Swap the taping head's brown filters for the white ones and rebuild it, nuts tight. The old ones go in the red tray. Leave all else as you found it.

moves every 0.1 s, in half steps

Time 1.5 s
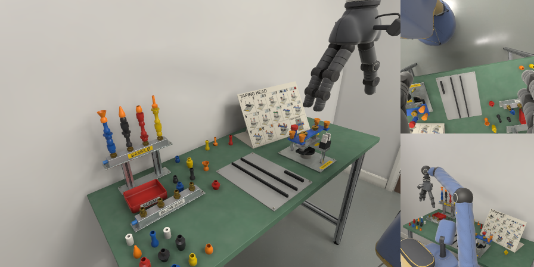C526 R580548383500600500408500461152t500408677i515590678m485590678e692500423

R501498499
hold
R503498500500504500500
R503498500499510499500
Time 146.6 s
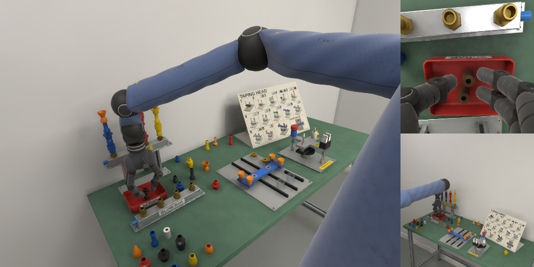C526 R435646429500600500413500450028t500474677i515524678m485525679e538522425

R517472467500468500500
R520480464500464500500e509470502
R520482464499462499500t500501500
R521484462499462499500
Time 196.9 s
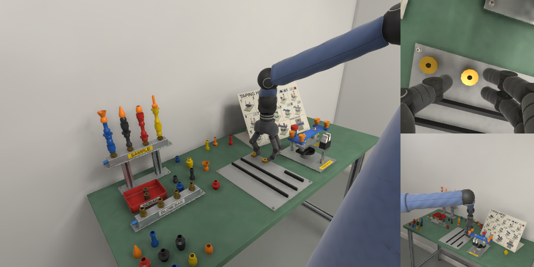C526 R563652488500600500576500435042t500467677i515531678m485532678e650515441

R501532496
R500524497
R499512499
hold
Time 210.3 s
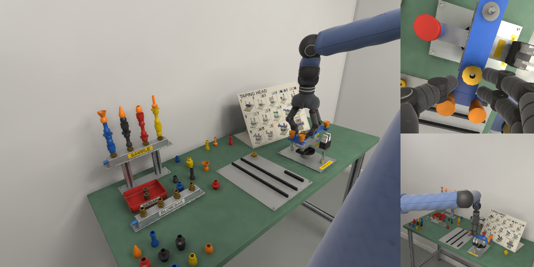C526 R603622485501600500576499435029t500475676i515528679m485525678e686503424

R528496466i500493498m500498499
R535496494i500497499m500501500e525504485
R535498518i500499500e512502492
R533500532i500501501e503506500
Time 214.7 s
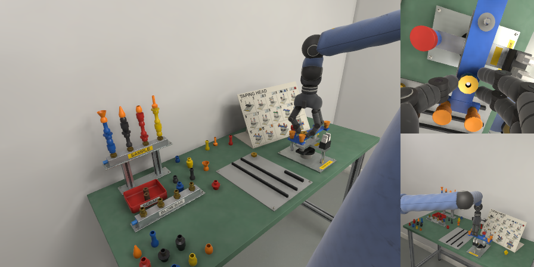C526 R606623488500600499576499435026t500476676i515524678m485524678e687504423

Rt500498500
hold
Rt500499500
hold
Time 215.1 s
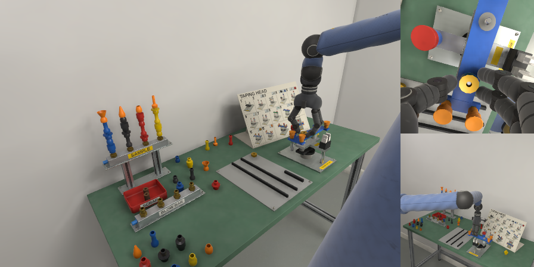C526 R606623488500600500576499435028t500474676i515524678m485524678e687504423

hold
R507496490
R515496487
R527498497
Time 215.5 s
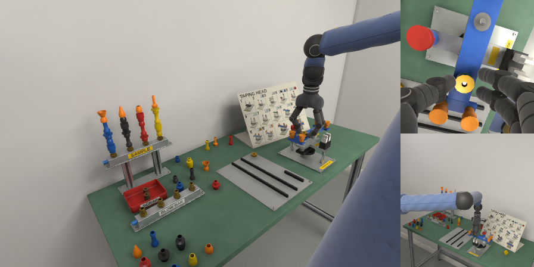C526 R608623487500600500576500435031t500471677i515524678m485524678e689504422

R529498513e511502494
R512500522t500505499e488498508
R484498523t500505499
R455496513
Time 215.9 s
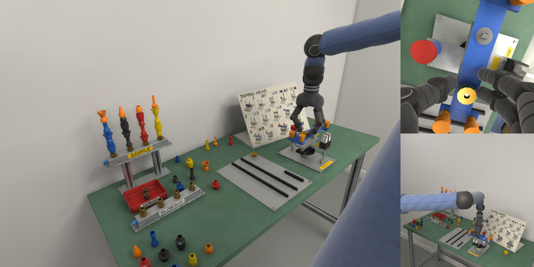C526 R608623492500600499576499435028t500475676i515524678m485527678e687504423

R445496495t500501500
R458496472t500499500
R481496456m500487498
R503496449i500495499m500488498
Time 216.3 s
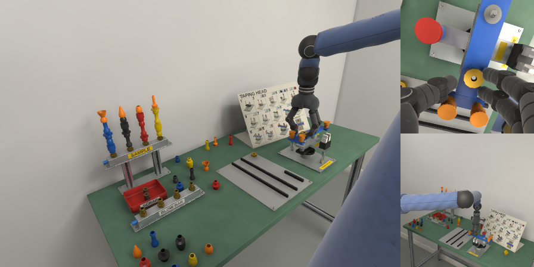C526 R603623486501600500576499435030t500474676i515530679m485525678e685504424

R522496458i500492498m500496499
R533496484i500495499m500501500e534506480
R535498513i500499500e518502489
R534500531t500504499
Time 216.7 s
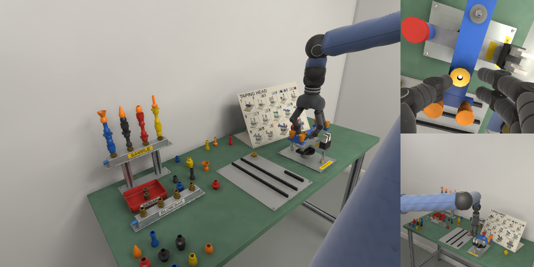C526 R608623485500600500576500435035t500466678i515524678m485524678e690504421

R529500537t500508498
R509500532t500510498
R481498524t500509498
R457494512t500503500
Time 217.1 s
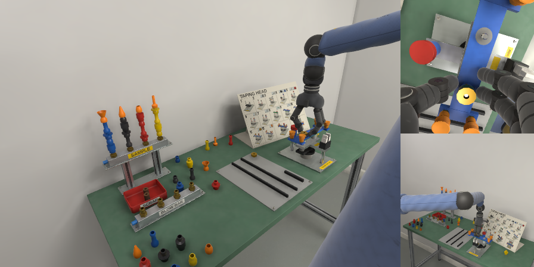C526 R609623491500600499576500435026t500476676i515524678m485524678e688504423

R445494495t500499500
R458496472t500497501m500494499
R481498456m500488498e511500494
R503498449m500489498
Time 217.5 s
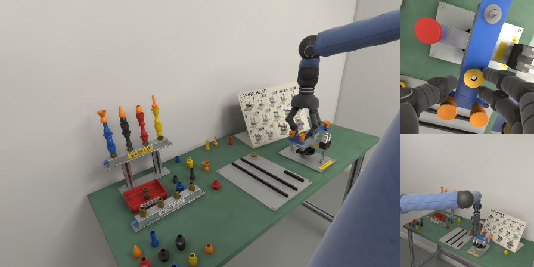C526 R603623486501600500576499435030t500474677i515530679m485525678e685504424

R522496458i500493498m500496499
R535496486i500495499m500501500
R535498513i500499500
R534500531
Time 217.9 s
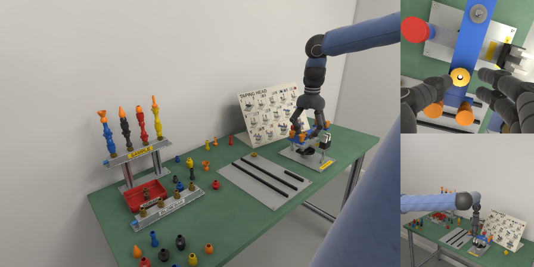C526 R607623485500600500576500435035t500467678i515524678m485524678e690505421

R529502537t500508498
R509500532t500510497
R483498525t500509497
R457494512t500502499e460492523
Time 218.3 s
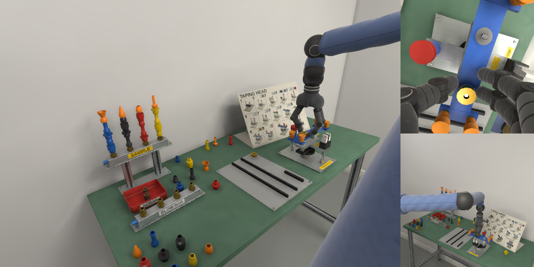C526 R609624492500600499576499434026t500476675i515524678m485526678e688505423

R445496495t500499501e461492522
R458494472m500495499e485496508
R479496454t500498501m500487498
R505496447m500488497
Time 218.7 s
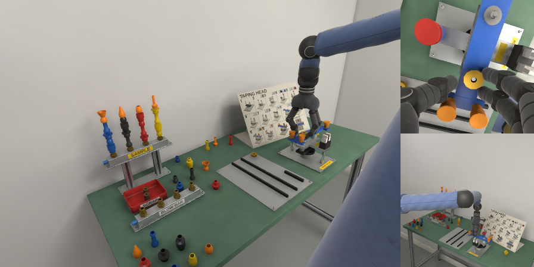C526 R603624486501600500576499435030t500475677i515529679m485525678e685503424

R521496457i500493498m500496499
R533496484i500496499m500501500
R535498513i500499500
R533500530
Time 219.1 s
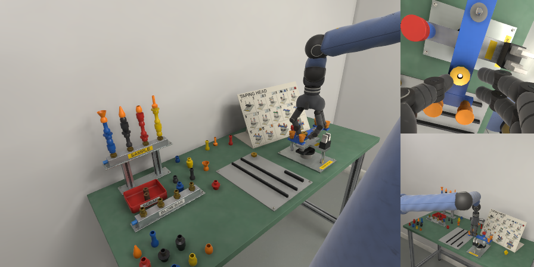C526 R607623485500600500576500436034t500467678i515524678m485524678e690505421

R530502538t500507498
R512500535t500510498
R484496526t500509498
R457494512t500503499e459494525
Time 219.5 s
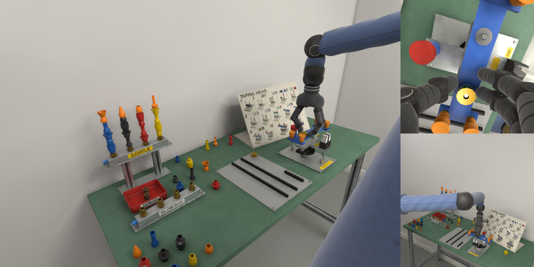C526 R609623492500600499576499434026t500476676i515524678m485526678e688505423

R445494495t500499500e460494523
R455494472m500495499e483498509
R479496454m500488498e511504494
R503498446m500487497e532508483
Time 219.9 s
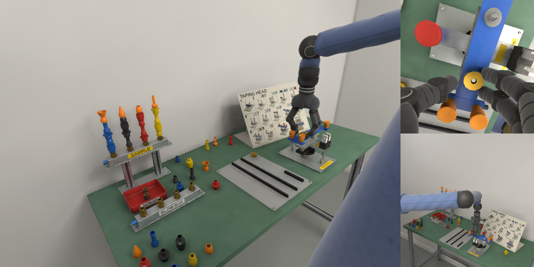C526 R603624486501600500576499435030t500475676i515529679m485526678e685503424

R519496452i500494499m500495499e539510478
R532496483m500499500e532512483
R530498511i500499499m500502500e515508492
R510500528
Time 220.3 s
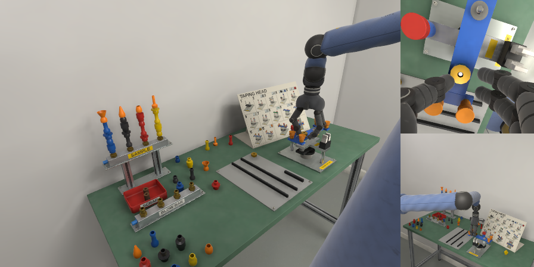C526 R606623484500600500577500436032t500469677i515524678m485523678e690504421

R493502534500500500500t500505499i500501500m500502500
R490502520500490500500t500506499
R493496505501478499500t500502500
R497492494501472499500
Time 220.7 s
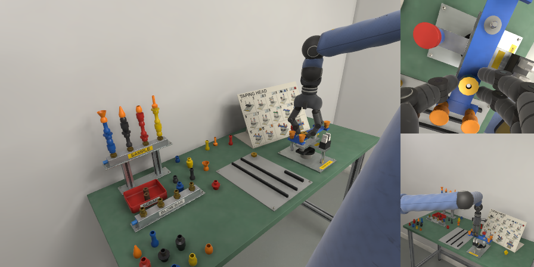C526 R606624488500600500583500444027t500475677i515525678m485525678e687504423

R497492494500472500500t500499500
R498496496500472500500
R499498499500470500500
R499498499500470500500e496494502
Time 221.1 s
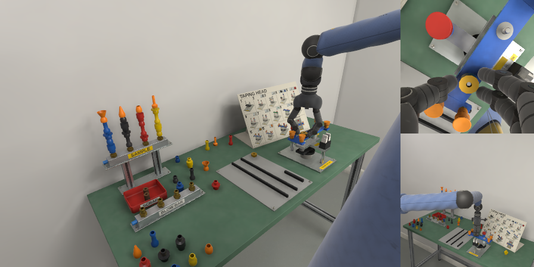C526 R606623488500600500593500463028t500474677i515525678m485525678e687503423

R498496496500472500500
R498496496
R498496496501494501500
hold
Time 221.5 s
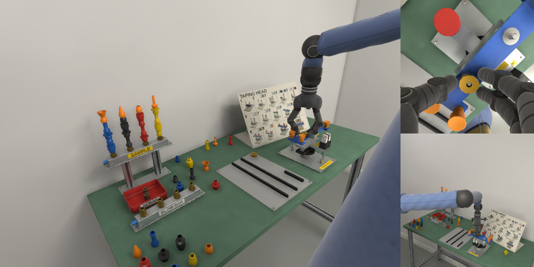C526 R605623488500600500596500473028t500474677i515525678m485525678e687502423

hold
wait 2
Rt500505500i500495500m500496500
hold
Rt500505500i500495500m500496500
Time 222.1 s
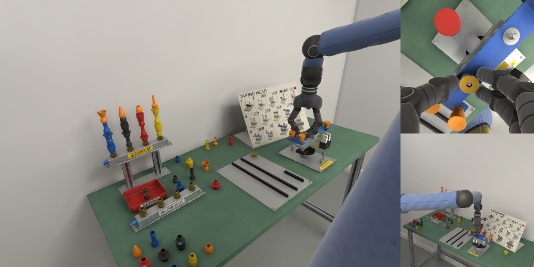C526 R605623488500600500596500473023t500477677i515522678m485523678e687502423

Rt500499500i500495500m500501500
Rt500506498i500496499m500496499
Rt500517493i500487495m500487496
Rt500523490i500484493m500483494
hold
R500496497501510499500t500522490i500484494m500483494
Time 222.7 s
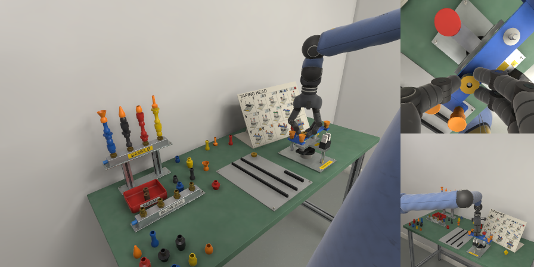C526 R605623488500600500596500472017t500480676i515518677m485521678e687502423

R500496497500524500500t500525489i500483493m500480493
R500496497500536500500t500528487i500481492m500478491
R498496496500540500500t500529486i500480492m500477491
R498496496500540500500i500481492m500476490
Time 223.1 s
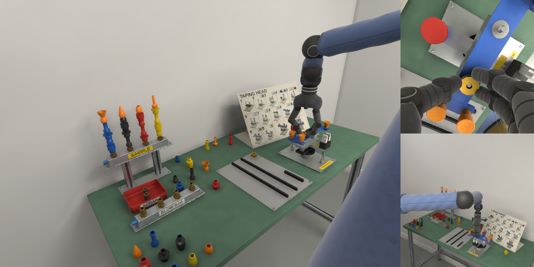C526 R606623488500600500588500452015t500481676i515515677m485522678e687504423

R497496494500540500500i500483493m500474490e499504501
R495496493500534500500
R495496493500524500500
R495496493500516500500
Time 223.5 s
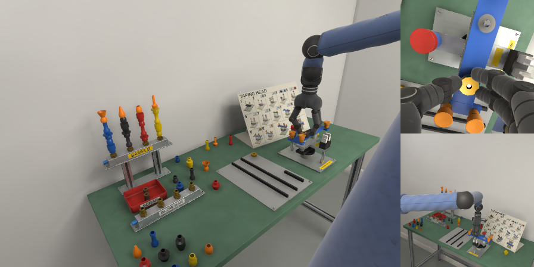C526 R606623489500600500574500432015t500481676i515514677m485522678e687504423

R495496493500514500500
R495496493500514500500
R494496495500514500500
R494496495500516500500
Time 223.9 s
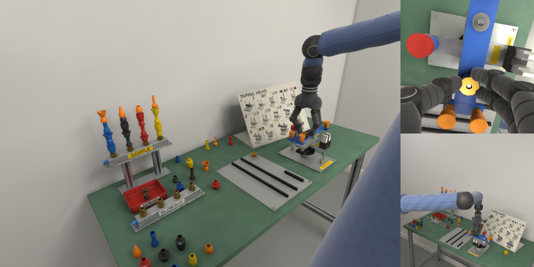C526 R606623489500600499567499426015t500481676i515514677m485522678e687505423

R494496495500516500500
R494496495501514501500
R493496493503514500500
R493496493500514500500i500485494m500473489
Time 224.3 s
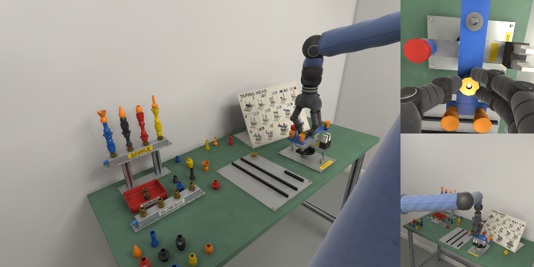C526 R606623488501600500559500420015t500481676i515514677m485523678e688505423

R493496493500516500500
R493496493500516500500
R494496495500514500500
R494496495500514500500
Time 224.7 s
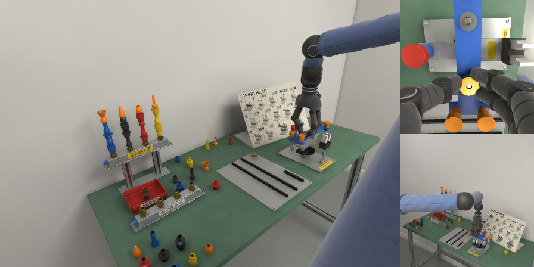C526 R607623488501600500553499415015t500481676i515514677m485523678e687506423

R493496493501516501500
R493496493501516501500
R500496497500496500500
hold
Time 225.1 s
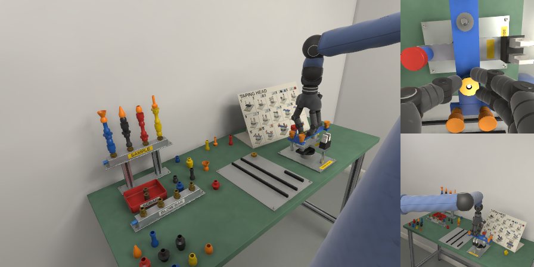C526 R607623489500600500550499413014t500481676i515513677m485523678e688506423

R497496497
Ri500487494m500472488
hold
R500496497500500500500
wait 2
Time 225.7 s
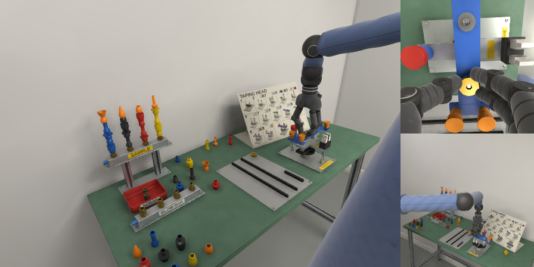C526 R607623489500600499551499414014t500481676i515513677m485523678e688506423

hold
Rt500520491i500491496m500480492
Rt500506498i500497499m500494498
R498496496t500499500i500501500m500501500
Rt500498500i500502500m500502500
Rt500497500i500503500m500503500
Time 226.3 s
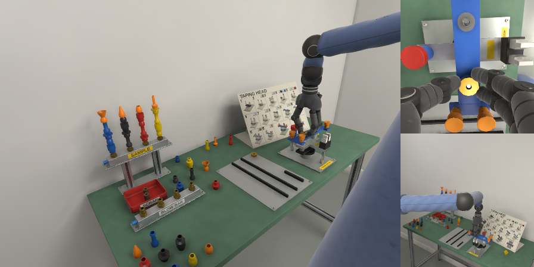C526 R607623488501600499551499414018t500479676i515515677m485525678e688506423

Rt500496500i500506500m500504500
Rt500491500i500515501m500508500
Rm500504500
Ri500509501m500501500
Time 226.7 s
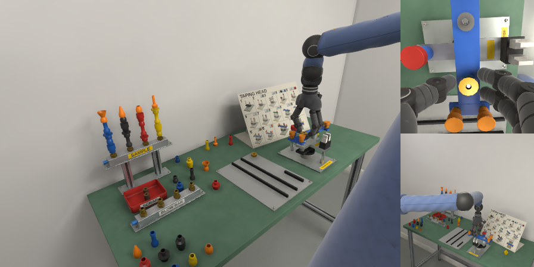C526 R607623488501600499550499414035t500471676i515527678m485531678e688506423

Rm500499500
hold
hold
R499490499
R497472497
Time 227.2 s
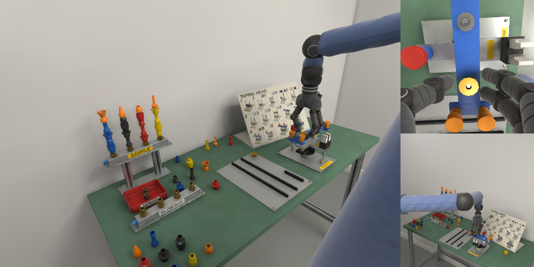C526 R607623488501600499550499414038t500469676i515529678m485530678e688506423

R494456497
R483452501501502499500
R465460506
R436476514500504500500
